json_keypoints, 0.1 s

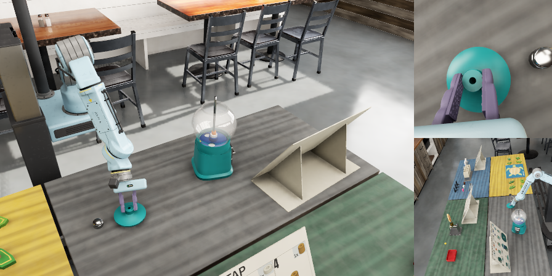R 8 -646 41, -21 -63 -75, -95 31 0, 28. Base. Camera -203 -1424 879, 45 68 -58, 84 -53 3
{"arm": {"points": [32.7, -569.8, 130.6, 30.3, -653.1, 41.0, -14.8, -638.2, 40.9]}, "base": [0.0, 0.0, 0.000]}

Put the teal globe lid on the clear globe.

{"arm": {"points": [39.7, -567.3, 153.2, 28.2, -646.9, 63.6, 8.9, -641.6, 63.6]}, "base": [-0.2, 0.0, 0.000]}
